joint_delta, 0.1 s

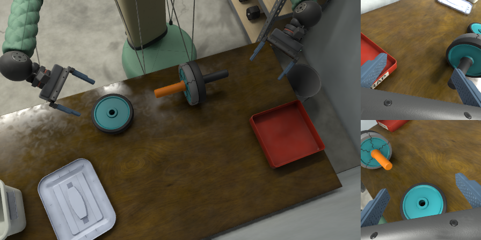R joints -29 18 41 119 82 -76 118, 434 -547 219, 66 51 -55, 61 -79 -1, 110. L joints 20 33 -39 105 -104 52 -46, 699 31 213, 21 -83 -51, -97 -24 -1, 108. Torso joints 901. Base. Camera 891 -505 1039, -24 20 -95, 58 81 2

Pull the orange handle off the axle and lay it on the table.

R514507446505495479472465 L497499477505518507409467 B500500500
